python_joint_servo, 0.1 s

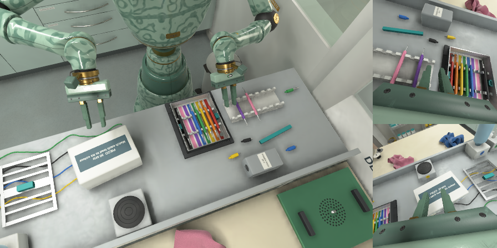R joints 61 74 -63 130 59 -83 -86, 496 -347 1078, 73 -12 -67, -16 -99 0, 30. L joints 38 28 -59 118 40 -108 -82, 487 116 952, 68 1 -73, 2 -100 0, 19. Torso joints 389. Base. Camera 872 -238 1760, -39 19 -90, 32 94 6
right.servo_j([1.062, 1.300, -1.104, 2.262, 1.037, -1.452, -1.501])
right.gripper.move(0.030)
left.servo_j([0.670, 0.493, -1.024, 2.052, 0.707, -1.886, -1.433])
left.gripper.move(0.019)
torso.move(0.389)
base.move(0.000, 0.000, 0.000)

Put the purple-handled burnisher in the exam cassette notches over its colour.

right.servo_j([1.062, 1.300, -1.104, 2.261, 1.037, -1.452, -1.501])
left.servo_j([0.646, 0.611, -1.015, 2.081, 0.690, -1.774, -1.472])
